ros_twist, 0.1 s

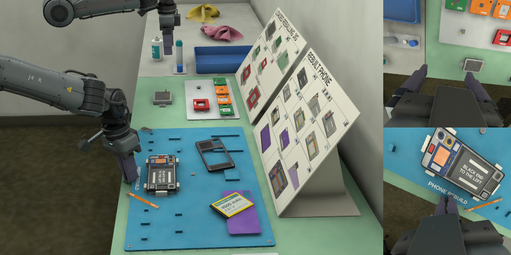R 232 -289 14, 18 1 -98, 65 -75 11, 8. L 330 335 146, 2 -2 -100, -4 -100 2, 94. Base. Camera 358 -1350 706, 3 88 -47, 100 -3 -1

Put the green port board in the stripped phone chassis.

right_twist: {linear: {x: 0.001, y: 0.002, z: 0.060}, angular: {x: -0.06, y: 0.07, z: -0.60}}
right_gripper: {position: 0.006}
left_twist: {linear: {x: 0.000, y: 0.000, z: 0.000}, angular: {x: 0.00, y: 0.00, z: 0.00}}
left_gripper: {position: 0.094}
cmd_vel: {linear: {x: 0.000, y: 0.000}, angular: {z: 0.00}}
